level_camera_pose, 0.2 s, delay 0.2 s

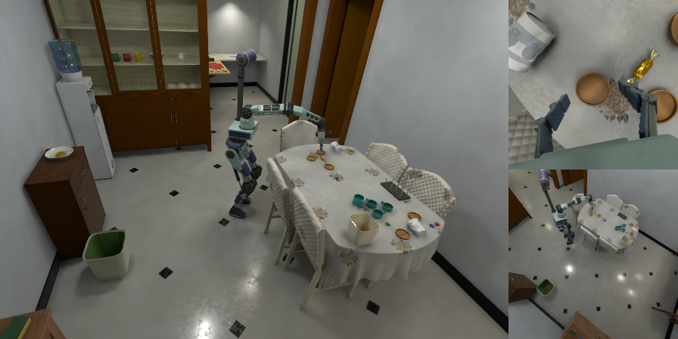R 717 1204 2258, 20 98 -5, -24 0 -97, 109. Base. Camera 2031, 3 55 83, 100 -6 0
R679801814520598495476500403109 B500500500

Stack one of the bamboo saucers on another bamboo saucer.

R679806815520598496476501403109
